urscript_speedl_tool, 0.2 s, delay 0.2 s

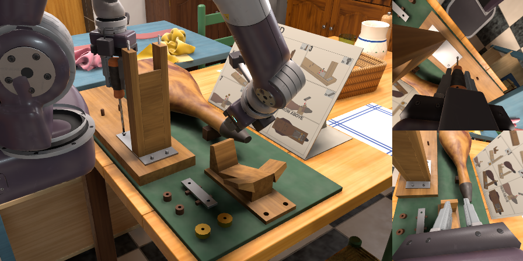R 85 387 725, -20 67 71, 78 -33 53, 30. L -190 356 863, -1 100 -1, -94 0 33, 30. Base. Camera 1310, 0 50 87, 100 1 0

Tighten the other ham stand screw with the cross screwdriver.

speedl(in_tool([0.000, 0.000, 0.000, 0.00, 0.00, 0.00]), a=5) # right
rq_move(174) # right
speedl(in_tool([0.002, -0.001, 0.000, 0.01, -0.01, 0.16]), a=5) # left
rq_move(255) # left
set_base([0.000, 0.000, 0.00])
